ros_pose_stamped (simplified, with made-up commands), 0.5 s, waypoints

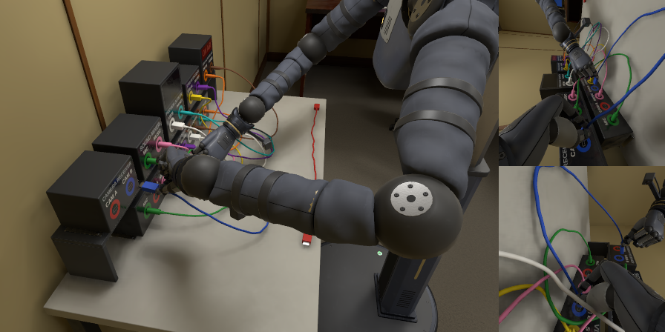R 556 88 56, 75 4 -66, -1 100 5, 0, tips 14 39 125, 16 55 127, 7 44 67, -10 42 60, -22 41 54. L 554 299 169, 74 -3 -68, -1 100 -5, 0, tips 15 -38 125, 17 -54 126, 6 -44 67, -10 -42 60, -22 -40 55. Base. Camera 266 829 673, 15 -78 -61, -98 -18 0
right_pose: {position: {x: 0.5558, y: 0.0884, z: 0.0563}, orientation: {x: 0.007, y: 0.912, z: 0.025, w: 0.409}}
right_gripper: {position: 0.0000}
right_thumb: {thumb_x: 0.0139, thumb_y: 0.0390, thumb_z: 0.1253}
right_index: {index_x: 0.0160, index_y: 0.0550, index_z: 0.1265}
right_middle: {middle_x: 0.0065, middle_y: 0.0442, middle_z: 0.0668}
right_ring: {ring_x: -0.0097, ring_y: 0.0418, ring_z: 0.0599}
right_little: {little_x: -0.0215, little_y: 0.0407, little_z: 0.0544}
left_pose: {position: {x: 0.5545, y: 0.2987, z: 0.1693}, orientation: {x: -0.015, y: 0.915, z: -0.022, w: 0.402}}
left_gripper: {position: 0.0000}
left_thumb: {thumb_x: 0.0148, thumb_y: -0.0376, thumb_z: 0.1252}
left_index: {index_x: 0.0172, index_y: -0.0538, index_z: 0.1263}
left_middle: {middle_x: 0.0063, middle_y: -0.0439, middle_z: 0.0673}
left_ring: {ring_x: -0.0104, ring_y: -0.0417, ring_z: 0.0598}
left_little: {little_x: -0.0217, little_y: -0.0404, little_z: 0.0547}
base: {forward: 0.0000, left: 0.0000, turn_left: 0.000}

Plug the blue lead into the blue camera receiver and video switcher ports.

right_pose: {position: {x: 0.5716, y: 0.0886, z: 0.0515}, orientation: {x: -0.001, y: 0.917, z: 0.026, w: 0.398}}
right_thumb: {thumb_x: 0.0152, thumb_y: 0.0473, thumb_z: 0.1230}
right_index: {index_x: 0.0173, index_y: 0.0466, index_z: 0.1244}
right_middle: {middle_x: 0.0065, middle_y: 0.0444, middle_z: 0.0667}
right_ring: {ring_x: -0.0098, ring_y: 0.0418, ring_z: 0.0598}
right_little: {little_x: -0.0214, little_y: 0.0408, little_z: 0.0545}
left_pose: {position: {x: 0.5718, y: 0.2986, z: 0.1667}, orientation: {x: -0.035, y: 0.929, z: -0.012, w: 0.368}}
left_thumb: {thumb_x: 0.0152, thumb_y: -0.0452, thumb_z: 0.1229}
left_index: {index_x: 0.0180, index_y: -0.0461, index_z: 0.1243}
left_middle: {middle_x: 0.0063, middle_y: -0.0439, middle_z: 0.0666}
left_ring: {ring_x: -0.0101, ring_y: -0.0415, ring_z: 0.0595}
left_little: {little_x: -0.0213, little_y: -0.0403, little_z: 0.0549}
base: {forward: 0.0002, left: 0.0000, turn_left: 0.000}
